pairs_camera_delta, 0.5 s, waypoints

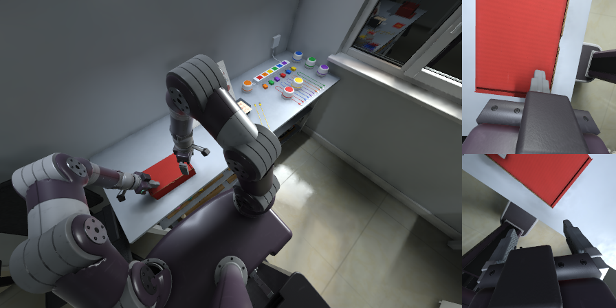R -197 39 730, -12 54 83, 8 -83 55, 94. L -383 157 810, 30 27 92, 61 68 -40, 0. Base. Camera 876, 0 -50 -86

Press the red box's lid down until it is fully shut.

R: position x=+118 y=-19 z=-36 rotation rx=-0.1 ry=+26.6 rz=+31.9 | L: position x=+1 y=+1 z=+1 rotation rx=+0.0 ry=-0.1 rz=+0.0 | base forward=+0 left=+0 turn_left=+0.0
